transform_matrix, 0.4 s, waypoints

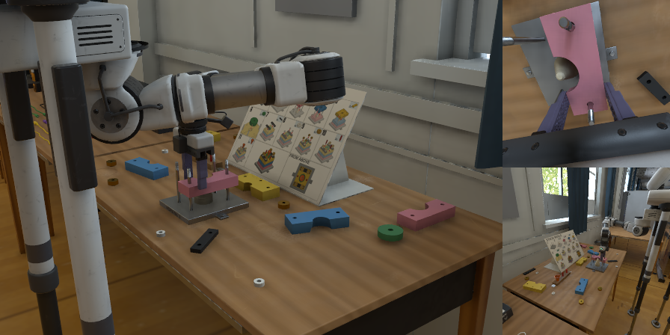R 493 195 86, 0 0 -100, 1 -100 0, 54. Base. Camera -112 -931 564, 53 78 -33, 82 -57 -2
matrix: 1.000 0.007 -0.004 0.493 0.007 -1.000 0.001 0.195 -0.004 -0.001 -1.000 0.086; gripper: 0.054
base: 0.000 0.000 0.000

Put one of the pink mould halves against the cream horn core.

matrix: 1.000 0.007 0.000 0.494 0.007 -1.000 0.001 0.194 0.000 -0.001 -1.000 0.048; gripper: 0.044
